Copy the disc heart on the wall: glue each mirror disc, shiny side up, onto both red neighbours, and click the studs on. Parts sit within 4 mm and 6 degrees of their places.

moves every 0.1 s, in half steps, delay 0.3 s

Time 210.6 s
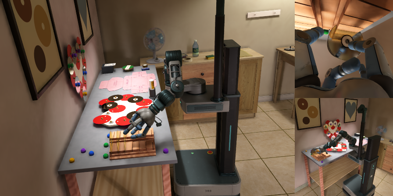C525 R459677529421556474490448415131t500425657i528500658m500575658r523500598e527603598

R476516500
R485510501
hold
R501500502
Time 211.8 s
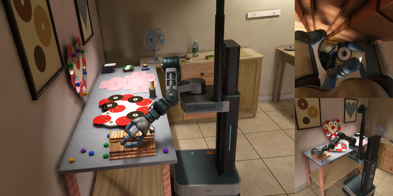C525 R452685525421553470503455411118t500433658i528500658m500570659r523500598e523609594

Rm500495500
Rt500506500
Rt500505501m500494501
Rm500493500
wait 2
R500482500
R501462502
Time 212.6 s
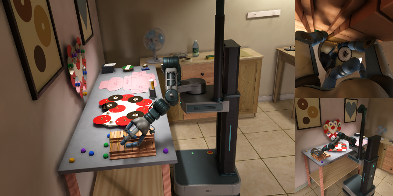C525 R452685525421553470503455411114t500437658i528500658m500569659r523500598e523609594

R504450505496502497500
R507446510493504494500
R516444528482508484500e501456557
R520446550468514475500e497448588
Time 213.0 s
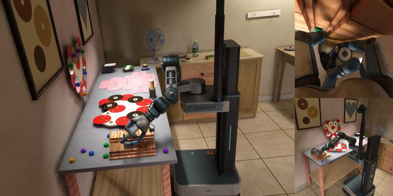C525 R452681525421553470503454411114t500437658i528500658m500569658r523500598e523607595

R501460577460522468500
R475478592460526463500
R457492600461526461500
R452496605461526461500
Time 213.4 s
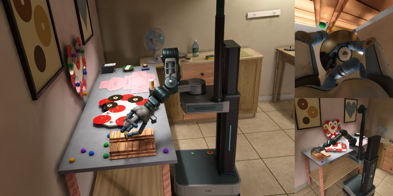C525 R455670531425557467493443418113t500437658i528500658m500569658r523500598e524598607

R451500607461526461500
R452502605461526461500
R450504605460526462500
R450506605461526461500
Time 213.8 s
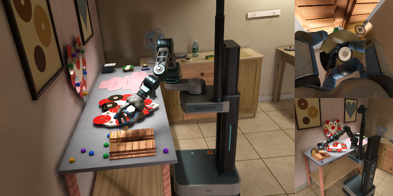C525 R450667548433565463466429438113t500437658i528500658m500569658r523500598e518588630

R450510605465528459500
R450514604470530456500
R451518603474530455500
R451520603474532455500
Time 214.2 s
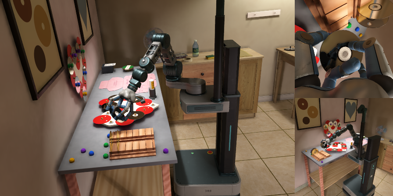C525 R439668573445570455433431473113t500437658i528500658m500569658r523500598e513584650

R451524603476532454500
R451524601476532454500
R451526601474532455500
R454530599475532457500
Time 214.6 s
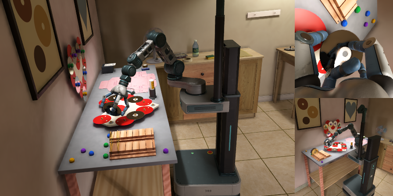C525 R429672595458576451412454504113t500437658i528500658m500569658r523500598e506585664

R460540588478530458500
R467546571483526459500
R478544548488520470500
R489534528493514481500
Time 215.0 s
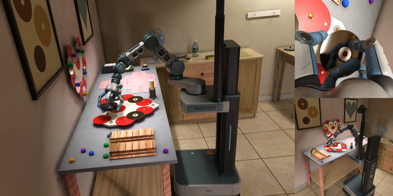C525 R419677616471578445406488532113t500437658i528500658m500569658r523500598e494591675

R497518512
R499504503499502498500
R500500500500500500500
hold
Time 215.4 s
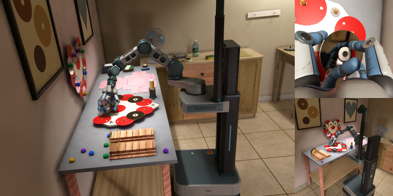C525 R415686627481578441412513546113t500437658i528500658m500569658r523500598e484600681

R500502500
R503510496e502508504
R505520496
R504522498
R501518497
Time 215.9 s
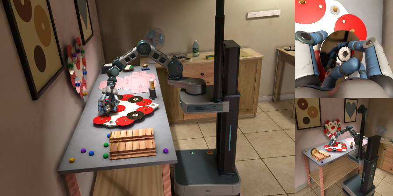C525 R415687628481578441413514547113t500437658i528500658m500569658r523500598e484600682

R499514498
R500514500
hold
hold
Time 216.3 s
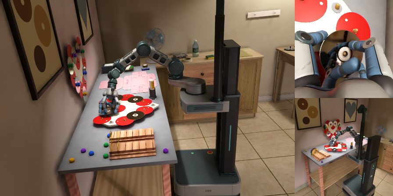C525 R415691627481579441413514547113t500437658i528500658m500569658r523500598e483603682

hold
Rt500491500m500504500
Rt500488499m500505499
R500500500t500488499m500506499
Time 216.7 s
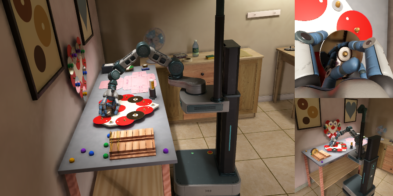C525 R415693627481578441413514547113t500437658i528500658m500569658r523500598e483603682

Rt500495500m500504500
Rt500500501m500502500
Rt500502500
Rt500501500m500499500
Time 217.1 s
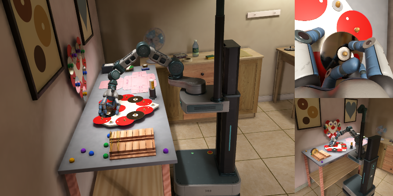C525 R415693627481579441413514547128t500426658i528500658m500573658r523500598e483603682

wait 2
R492482506
R487464506501498502500
R493448490505492511500
R503442465510486522500
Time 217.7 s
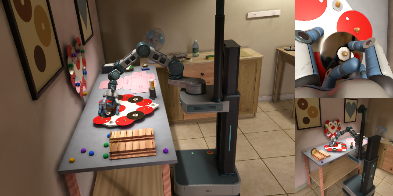C525 R415693627481579441413514547130t500426658i528500658m500575658r523500598e483603682

R522444434515476533500
R536454412521470539500
R542462402523468544500
R544462402522468547500
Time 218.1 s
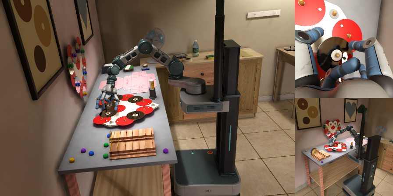C525 R414682623477579443409502540130t500426658i528500658m500575658r523500598e486598680

R544464402521468545500
R544468402523468544500
R543476400523468544500
R545480399523468544500
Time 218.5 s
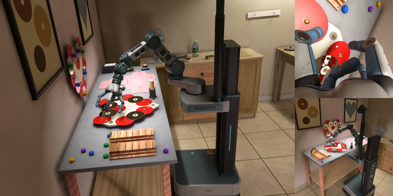C525 R423673603464578449407466515130t500426658i528500658m500574658r523500598e499589669

R545486399527468543500
R545492399533472542500e528508429
R544500397537474540500
R544504397538474537500
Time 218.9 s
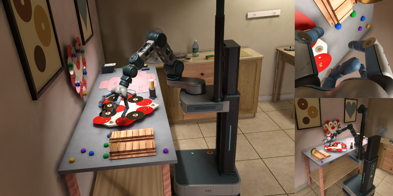C525 R432668581451573452423438485130t500426658i528500658m500574658r523500598e508585658

R543512395540474537500
R546518396539476539500
R546518396539476539500
R544520397538474537500
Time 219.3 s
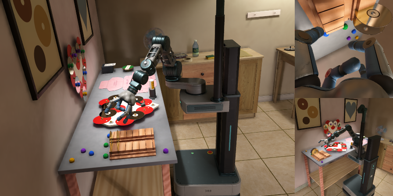C525 R440668560440569459449428453130t500426658i528500658m500574658r523500598e513587641

R530530404540476537500
R513540416540478537500
R494548436534482530500
R478548459526488523500
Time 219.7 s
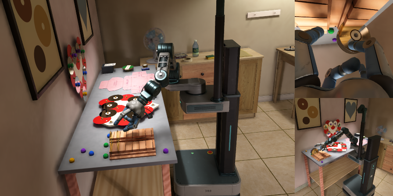C525 R450672538429561465481436426130t500426658i528500658m500574658r523500598e518594618

R473538480515494513500
R474528492506498504500
R477520498
R479516501500500500500
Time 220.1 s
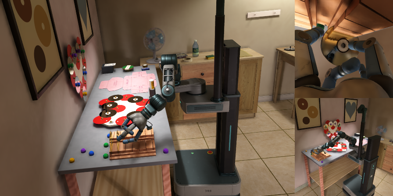C525 R448681526421554470502453412130t500426658i528500658m500574658r523500598e521606598

R485512501
hold
hold
hold
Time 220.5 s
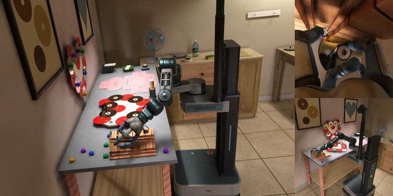C525 R443685525421554471503455411130t500426658i528500658m500574658r523500598e519610595

Rt500507500m500493501
hold
Rt500507500m500494501
Rt500505499m500496500
Rm500497500
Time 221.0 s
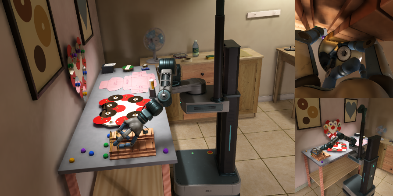C525 R443685525421554470503455411127t500427658i528500658m500573658r523500598e518611595

Rt500504500m500497500
Rt500506500m500496500
Rt500507500m500495500
Rt500507500
Rm500493501r501500501
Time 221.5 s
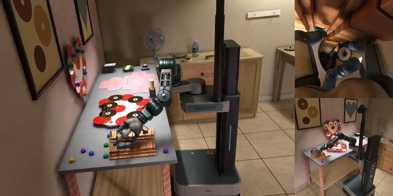C525 R443685525421554470503455411114t500435657i528500658m500568658r523500598e518611595

Rt500505501
hold
R501496502
R501480502t500498499m500496500r499500499
R501464502t500497499
R506452504497500499500t500497499m500495500
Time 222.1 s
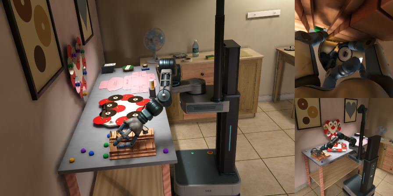C525 R443685525421554470503455411113t500437658i528500658m500569659r524500599e518611595

R516446510495500494500m500495500
R538444528489500485500t500503500m500494500r500500501
R555446551480502476500t500506500
R557460582476506469500
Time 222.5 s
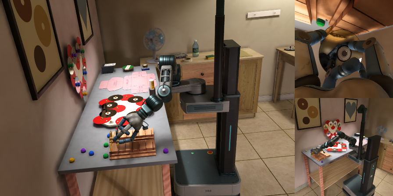C525 R444677526421554470502454411115t500433657i528500658m500567659r523500598e519607597

R549478607477508465500
R541492620477508462500t500503501m500497500
R540496625479508461500t500504502
R538500626479508461500
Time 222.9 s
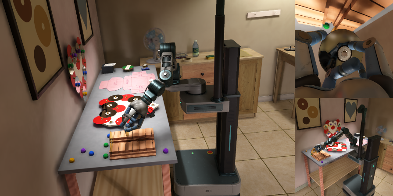C525 R455668538431562463491442419113t500434657i528500658m500566658r523500599e521593614

R537502624477508462500t500506501m500496500
R537504624477508462500t500507500m500494500
R539508623479508461500t500506499m500493500
R539512623483508459500
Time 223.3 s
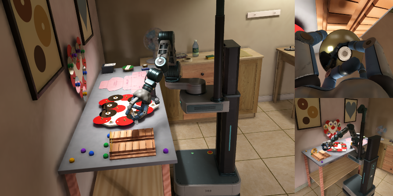C525 R464667564447572455470434431113t500435658i528500658m500567658r523500599e522581644

R537514624487508459500
R536516622491510458500
R536520622491512458500
R536524622491512458500
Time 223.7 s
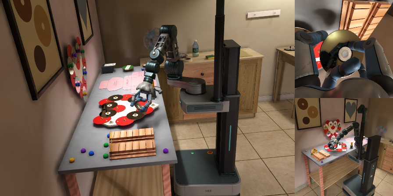C525 R472669590464577447448436443113t500437658i528500658m500568658r523500599e527576670

R536526622491510458500
R535528621491510458500
R536530618491510458500
R533540606494510459500e469520541
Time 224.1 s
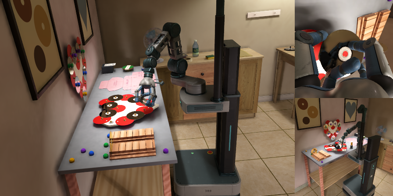C525 R480673613480581445429449451113t500437658i528500658m500568658r523500599e534575686

R527548589495510462500
R518546562497508470500
R509536533498504481500
R504522514500502491500
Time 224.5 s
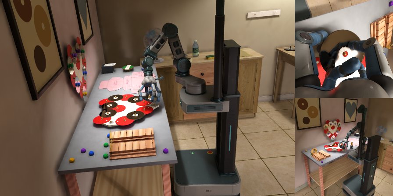C525 R489681639502580440412473461113t500437658i528500658m500568658r523500599e532577695

hold
hold
R500500500
R500502500
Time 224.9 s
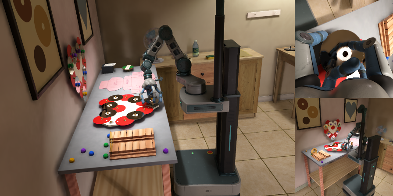C525 R491687646510578439408483464112t500437658i528500658m500568658r523500599e524581699

R502514499501500502500
R504524498502500504500
R504524498500500504500
R503520501500500504500
R501518502
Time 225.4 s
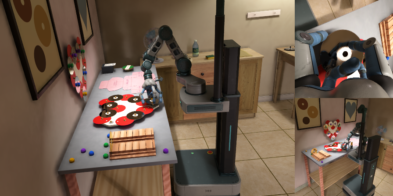C525 R491688646509579439409483464112t500437658i528500658m500568658r523500599e523582698

R500516500
hold
hold
R500500500t500499500m500495500
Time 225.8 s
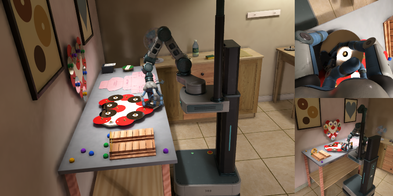C525 R492693646507579439409480464112t500437658i528500658m500568658r523500599e521583698

Rt500498500m500493501
Rt500491500m500502501
Rt500488499m500504500
Ri500500499m500507499
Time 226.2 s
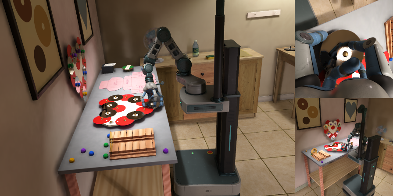C525 R492694646507579439409480463113t500436658i528500658m500568658r523500599e520583698

Rt500496500m500507499
Rt500501501m500505500
Ri500500501m500501500
Ri500500501
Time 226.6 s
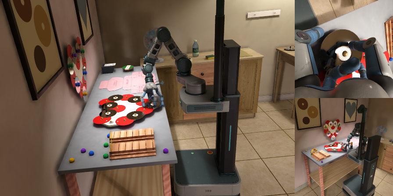C525 R492694646507579439409480463128t500425657i528500658m500571658r523500599e520584698

hold
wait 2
R507480501
R513458500
R511436486503498507500
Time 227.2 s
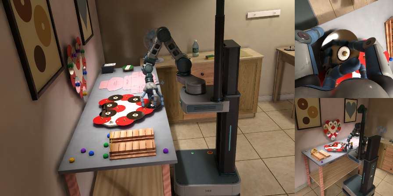C525 R492694646507579439409480463130t500426658i528500658m500575658r523500599e520583698

R499426465505494515500
R474440431508490525500e553482477
R447462403507488534500
R435472391510486540500
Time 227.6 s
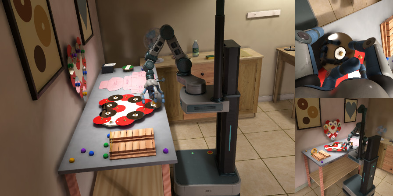C525 R493686645506580440410479463130t500426658i528500658m500575658r523500599e529579698

R433474388511486541500
R433472388509488542500
R433474388509488542500
R437478386511488541500
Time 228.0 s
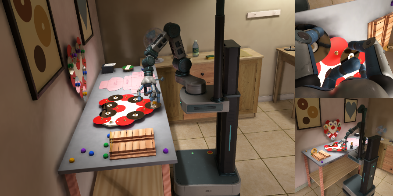C525 R484676627492583445420462454130t500426658i528500658m500575658r523500599e535576691

R441484384512488543500
R445488380513486542500
R451494377517488541500
R456500375521490539500
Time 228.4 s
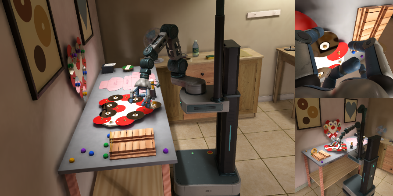C525 R470671603473582450439445443130t500426658i528500658m500575658r523500599e529577679

R461502372525490539500
R466508372527490538500
R471514370526492536500
R473516369524492537500
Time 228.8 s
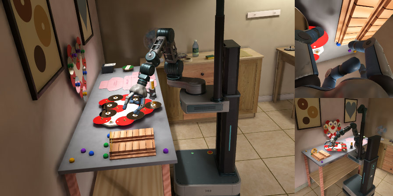C525 R459669577455577456462438431130t500426658i528500658m500575658r523500599e521580658

R472518372525490539500
R465528379527490538500
R456540393528492535500e499592363
R451548424525494530500e494590390
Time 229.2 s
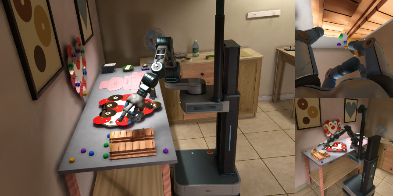C525 R452670550438571466483445418130t500426658i528500658m500575658r523500599e518589628

R448550456520496524500e489574421
R456540481512498516500
R465532492506500508500
R471522500
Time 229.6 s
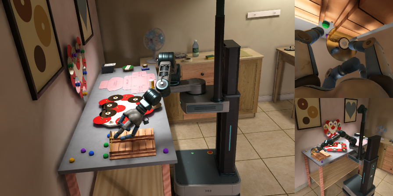C525 R444677528425561474500460408130t500426658i528500658m500575658r523500599e518606600

R477518502
R486512502
R494506501
hold
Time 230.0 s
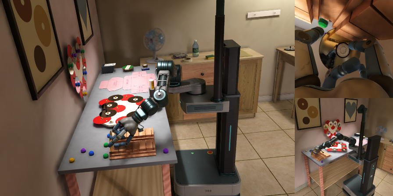C525 R437683525421557477503466406130t500426658i528500658m500575658r523500599e515614592

hold
Rt500508501m500494501
Rt500508500m500493501
hold
Rt500504499m500496500
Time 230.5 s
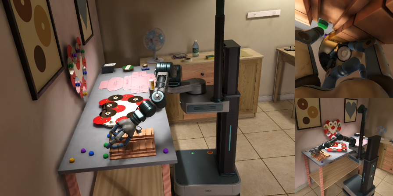C525 R434685525421557477503466406130t500426658i528500658m500575658r523500599e514615592

Ri501500500m500497500
Rt500504500m500497500
Rt500505500i502500500m500496500
Rt500506500
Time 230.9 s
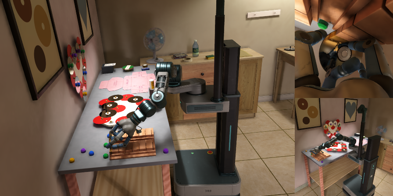C525 R434685525421557477503466406115t500435658i528500658m500568659r523500599e514615592

Rt500506499m500495500
Rt500506499i502500500m500494500r500500499
Rm500493500
hold
R502496499
R502480499
R503462501t500498501i499500501r500500501
R504452505496504497500
R509450509488512494500t500499502r500500502
